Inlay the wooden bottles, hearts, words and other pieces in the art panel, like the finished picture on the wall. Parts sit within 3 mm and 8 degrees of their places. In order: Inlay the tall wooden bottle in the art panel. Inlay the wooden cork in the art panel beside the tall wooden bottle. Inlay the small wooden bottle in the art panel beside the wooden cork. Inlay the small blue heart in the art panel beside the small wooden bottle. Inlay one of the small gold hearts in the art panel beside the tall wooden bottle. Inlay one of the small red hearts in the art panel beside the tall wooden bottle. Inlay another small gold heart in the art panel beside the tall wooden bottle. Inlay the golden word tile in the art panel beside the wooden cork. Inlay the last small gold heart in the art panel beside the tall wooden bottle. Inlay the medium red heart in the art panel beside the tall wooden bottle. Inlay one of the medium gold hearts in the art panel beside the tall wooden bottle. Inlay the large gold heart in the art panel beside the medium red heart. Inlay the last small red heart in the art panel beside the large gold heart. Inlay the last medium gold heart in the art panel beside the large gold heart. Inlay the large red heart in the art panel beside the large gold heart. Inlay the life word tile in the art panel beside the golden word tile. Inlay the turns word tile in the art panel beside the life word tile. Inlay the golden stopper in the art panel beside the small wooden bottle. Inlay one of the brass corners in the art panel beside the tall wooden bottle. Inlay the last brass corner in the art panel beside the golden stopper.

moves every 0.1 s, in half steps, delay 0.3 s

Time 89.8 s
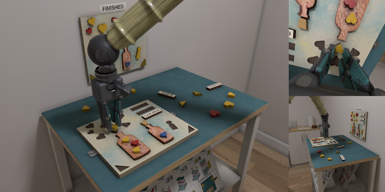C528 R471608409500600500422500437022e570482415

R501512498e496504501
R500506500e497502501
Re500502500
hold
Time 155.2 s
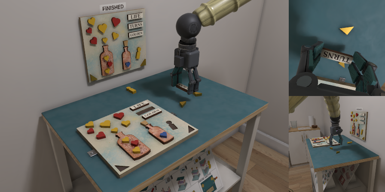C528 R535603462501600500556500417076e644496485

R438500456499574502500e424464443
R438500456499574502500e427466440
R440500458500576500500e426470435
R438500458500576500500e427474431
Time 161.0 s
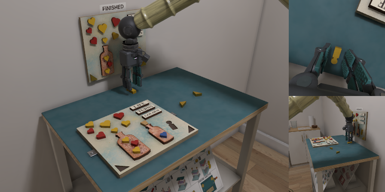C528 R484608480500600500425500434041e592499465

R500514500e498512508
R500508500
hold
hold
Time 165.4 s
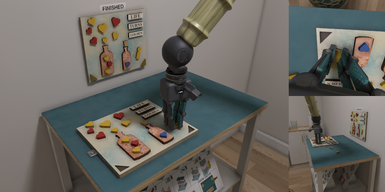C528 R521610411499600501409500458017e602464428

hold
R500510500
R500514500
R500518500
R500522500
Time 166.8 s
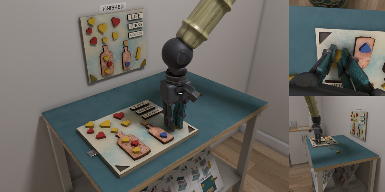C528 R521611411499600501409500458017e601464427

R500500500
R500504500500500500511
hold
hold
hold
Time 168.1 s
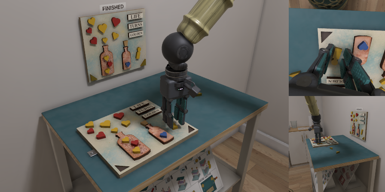C528 R521606412500600501408500461031e605463428

R526494592498568499500
R528498599498572499500
R529502597501572498500
R523506580503560499500
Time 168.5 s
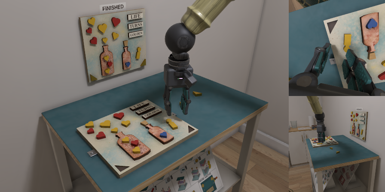C528 R525604425500600500400500493042e609461427

R516510564503548499500e492502498
R509516538501530498500e489506503
R505520516500514500500e485506500
R501518503e486504498
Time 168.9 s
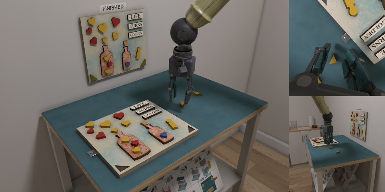C528 R531604445500600500409500542042e612459427

R501512498e490504499
R500506500e494502498
Re498500499
hold
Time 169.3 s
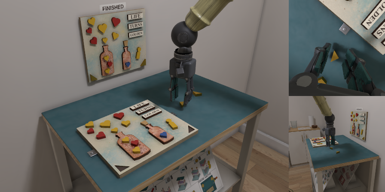C528 R532608448500600499414501551042e609461428

hold
R500512500500500500495
R500522500
R498522499
R498516499
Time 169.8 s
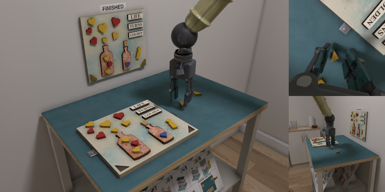C528 R532608448500600500414501551042e609461428

R500510500
R500504500500502500476
hold
R500500500
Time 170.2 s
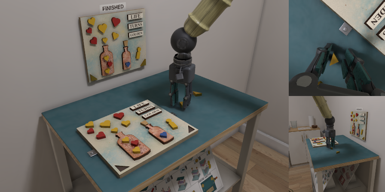C528 R531613448501600500414501551037e606463429

hold
R500498500
R500490500
R501478498
R499466496500496500500e525488495
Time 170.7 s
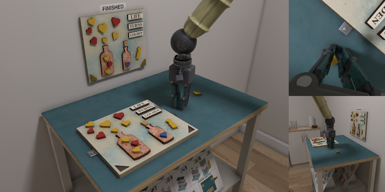C528 R531613448501600499414501552019e605463428

R495460490500490500500e526488496
R486464472500476500500e520490498
R474472450500462500500e509496499
R463482430500450500500e494502498
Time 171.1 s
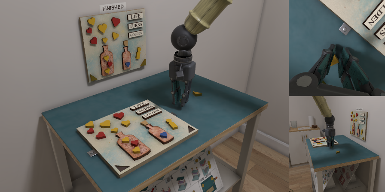C528 R531609448500600500414501551019e608461428

R455490417500444500500e483508501
R453496410500442500500e474512504
R451500409500440500500e469516505
R453500410500440500500e465518504
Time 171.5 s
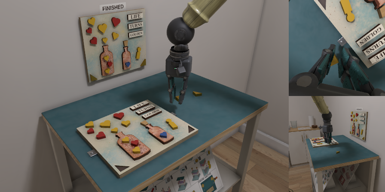C528 R525602436500600500402500520019e609461426

R453500410498442499500
R453500410497442501500
R451500409497442501500
R453500410498442499500e453530502
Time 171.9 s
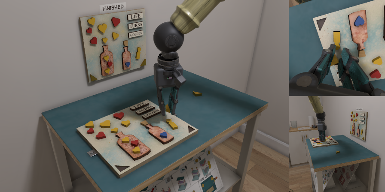C528 R515602418501600501402501480019e603463426

R453500410500440500500e451532504
R451502409499440502500e448534499
R453500410497442501500e447534494
R453502410498442499500e444538491
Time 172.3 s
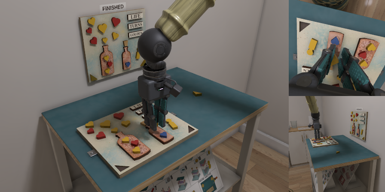C528 R503602396501600501424501435019e590470426

R454504412500442500500e445540489
R460508425499448502500
R470508442497456501500
R483512467497472501500
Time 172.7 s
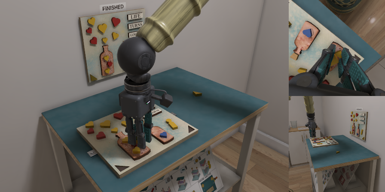C528 R494602378501600500456501410019e581476424

R492518485500486500500
R500518494
R500512500
hold
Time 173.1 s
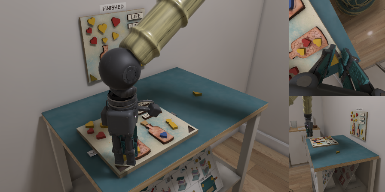C528 R487604366500600500487500401019e572483422

hold
hold
R501506498
R503512499
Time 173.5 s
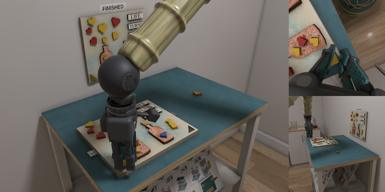C528 R486607365501600500489500401019e570485422

R502514501
R500512500
R500512500500498500500
R500512500e494508506
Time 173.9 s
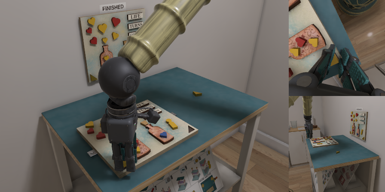C528 R487609365501600500489500401019e570485421

R500510500500500500500
hold
hold
R500504500500500500510
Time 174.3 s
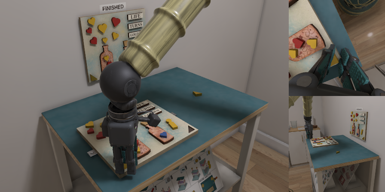C528 R487611365500600500490500401019e568486422

hold
hold
hold
R500496500
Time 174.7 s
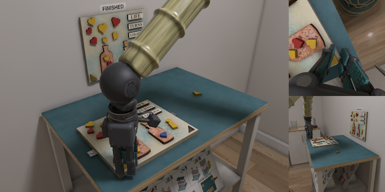C528 R487611365500600500490500401022e568486422

R500486500
R500476500500502500500
R503472505500504500500
R511474518500506500513
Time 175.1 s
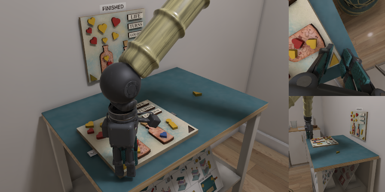C528 R487611365500600500490500401029e569486422

R520478538500508500500e531484528
R532484558500508500500e541484542
R546492581500508500500e554482555
R551496593500508500500
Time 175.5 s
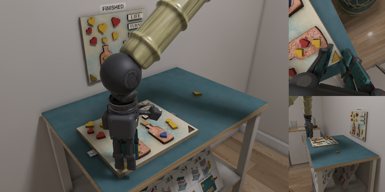C528 R488606367500600500487500401034e572483423

R554496594500508500500
R554498594501508498500e563488559
R553500594501508498500e563494561
R552502596500508500500e564494556
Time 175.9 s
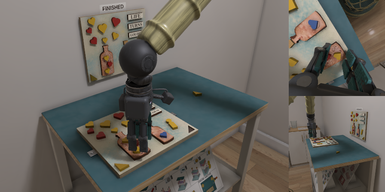C528 R498603386500600500480500402042e587478436

R553500594500508500500e568496550
R553498594501508498500e569498549
R552498596501506498500e567500546
R553500594503506499500e569500547
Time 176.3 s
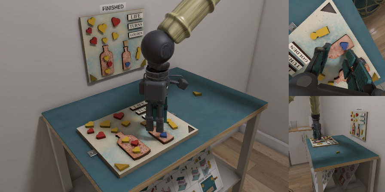C528 R510603407499600499474499404042e602477450

R553500594503508499500e570504545
R553500594501508498500e571506541
R553500594500508500500e572508539
R552498596502508501500e572510537
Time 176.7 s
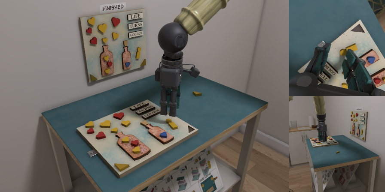C528 R521603425500600500469499405042e614477458

R553498594503508499500e571512535
R553500594501508498500e568516531
R550502595501508498500e566516529
R547504586503508499500e557516524
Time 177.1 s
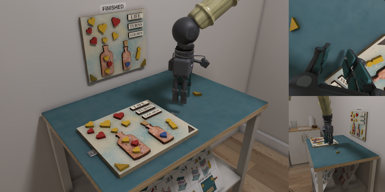C528 R534603449499600499463499407042e635480469

R537508568503508499500
R524512545502508501500
R510516522502506501500
R504518508501506498500
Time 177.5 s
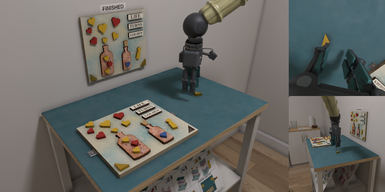C528 R544604466500600499458499409042e646483474

R500514500
R501508498
R501504498
hold
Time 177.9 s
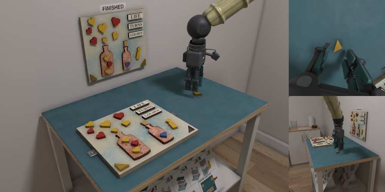C528 R548607473500600500453500412042e649485476

hold
hold
R499510497500500500494
R499520497
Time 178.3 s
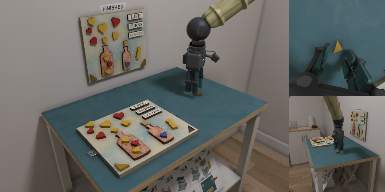C528 R548609473500600500453500412042e648485476

R498522499e491510508
R500516500
R500510500
R501504498500500500477
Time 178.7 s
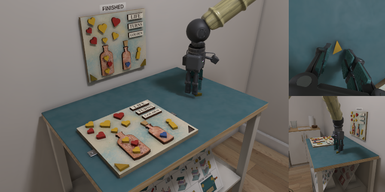C528 R548611473500600500453500412036e647485476

hold
R500500500
hold
R498498499
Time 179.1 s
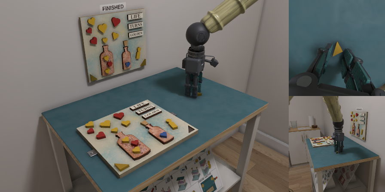C528 R548613472500600500453500412019e646487477

R498490499
R501478498
R499464496502496501500
R497458489500490500500e519490493
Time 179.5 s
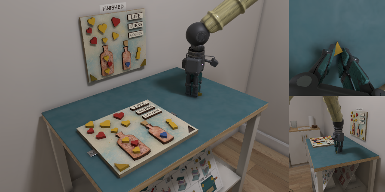C528 R547613473500600500453500412019e646487477

R495462469500476500500e513496498
R491472447500462500500e503498499
R488482431500448500500e491502501
R484490422500438500500e484508505
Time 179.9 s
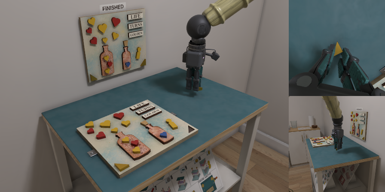C528 R547605471500600500458500409019e649484475

R485496420500434500500e477512506
R488500419498432499500e473512506
R486500418498432499500e469512507
R486500418498434499500e463512505
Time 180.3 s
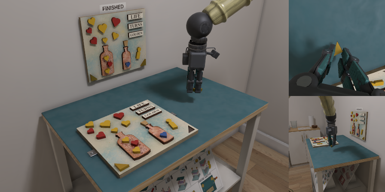C528 R544602455500600501499501400019e647484475

R486500418498434499500e461512503
R486500418500432500500e460514502
R486500418500432500500e456514501
R485500420498434499500e452514500
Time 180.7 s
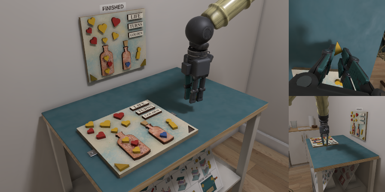C528 R541602437500600500549500413019e640486476

R485502420498434499500e448514499
R487504421498436499500e447514496
R487506427500444500500e447514494
R489508440499454502500
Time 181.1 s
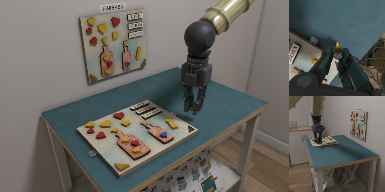C528 R537602417500600501589500454019e627490476

R493514462497472501500
R497518482498488499500
R500516494500496500500
R500512500
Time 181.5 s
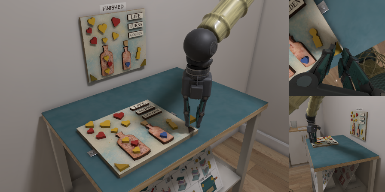C528 R535604405500600501599500486019e618492474

R500506500500500500500
hold
hold
hold
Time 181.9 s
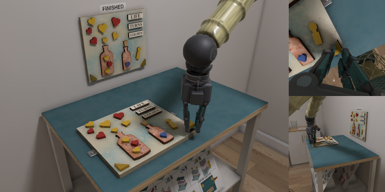C528 R535607404500600501599500489019e615493474

R500504500
R501510503
R500512500
R500512500
R500512500
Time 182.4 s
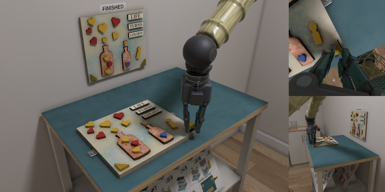C528 R535608404500600500599500489019e614493474

R500510500
R500506500
hold
hold
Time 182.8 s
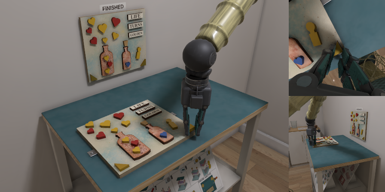C528 R535610404500600500599500489019e613494474

R500502500500500500511
hold
hold
hold
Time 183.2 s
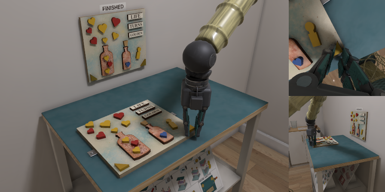C528 R535611404500600500599500489019e613494474

R501494498
R501484498
R500470500500500500540e516494503
R500458500500500500540e522492505
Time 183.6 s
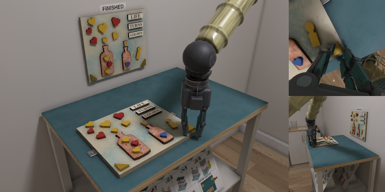C528 R535611404500600500599500489030e613494474

R500446500500500500540e527486500
R503434499500500500540e533480496
R508428496500500500540e537476495
R511428497500500500528e539476495
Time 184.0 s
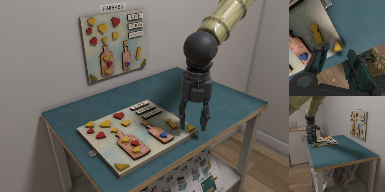C528 R535604404500600500599500489061e616493474

R516432497e541480496
R518438495e539482495
R520446496e535484496
R520456496e530488497
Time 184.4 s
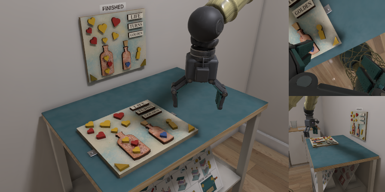C528 R538586403499600500599501489112e627487473

R516466497
R514476496
R511486497
R507492498
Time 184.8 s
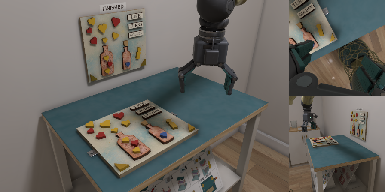C528 R542576402499600500599501489112e634484472

R503496499
hold
R500500500
hold
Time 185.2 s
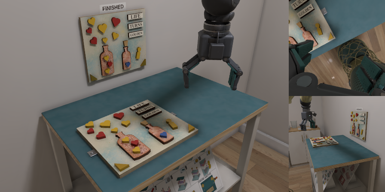C528 R544574402500600500599500489112e636483472

hold
hold
hold
hold
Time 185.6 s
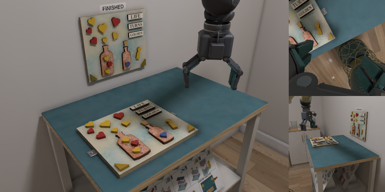C528 R544574402500600500599500489112e636483472

hold
hold
hold
